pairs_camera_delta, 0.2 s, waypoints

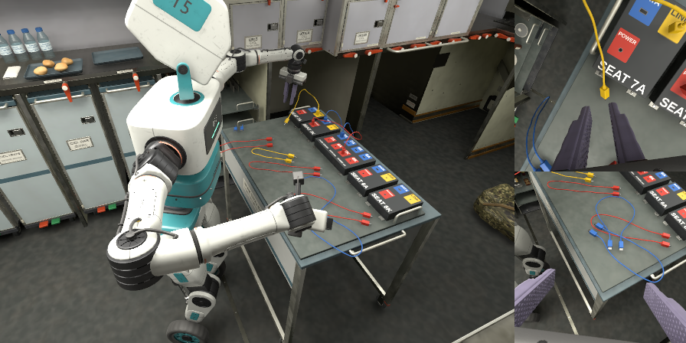R 114 135 868, 14 20 97, 97 16 -17, 128. L 164 -372 1655, -9 73 68, 87 38 -30, 26. Base. Camera 1728, 1 -77 -64

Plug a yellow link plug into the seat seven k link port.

R: position x=+0 y=+0 z=+0 rotation rx=-0.2 ry=+0.0 rz=-0.2 | L: position x=-4 y=+24 z=+23 rotation rx=-5.1 ry=+24.8 rz=-6.2 | base forward=+0 left=+0 turn_left=+0.0
